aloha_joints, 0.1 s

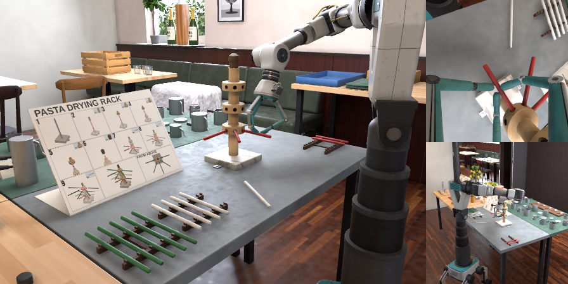R joints 83 75 -106 124 -100 52 -136, 378 -194 100, 14 32 -94, 98 6 17, 14, tips 0 -13 167, 13 7 167, -11 5 167. Torso joints 369. Base. Camera 172 1029 470, 27 -92 -29, -96 -28 -1
[1.447, 1.314, -1.845, 2.164, -1.747, 0.910, -2.381, 0.08, 0.000, -0.013, 0.167, 0.013, 0.007, 0.167, -0.011, 0.005, 0.167, 0.369, 0.000, 0.000, 0.000]

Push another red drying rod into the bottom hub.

[1.466, 1.338, -1.831, 2.187, -1.726, 0.944, -2.379, 0.15, 0.000, -0.020, 0.167, 0.017, 0.010, 0.167, -0.017, 0.009, 0.168, 0.369, 0.000, 0.000, 0.000]
